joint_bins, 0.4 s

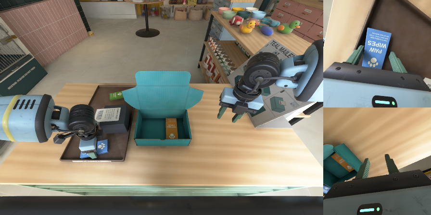R joints 141 50 -121 114 -82 73 -102, 468 -255 153, 0 0 -100, -33 -94 0, 44. L joints 122 51 -123 119 -105 75 -5, 403 293 19, -5 20 -98, 97 24 1, 74. Torso joints 391. Base. Head 0 50. Camera 197 0 539, 64 0 -77, 0 -100 0

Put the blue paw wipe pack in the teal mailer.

128 128 128 128 128 128 128 103 127 128 128 128 126 127 129 104 128 128 128 128 128 128
